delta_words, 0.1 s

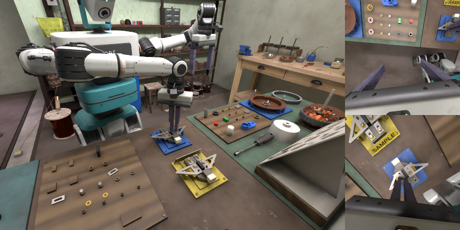R 16 402 557, 0 100 -1, -97 0 25, 10. L 153 226 842, 0 100 0, -74 0 -68, 128. Base. Camera 444, 1 52 85, 100 -2 0

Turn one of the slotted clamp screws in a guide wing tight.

R right 2 cw 16 close 3 L right 0 B500500500
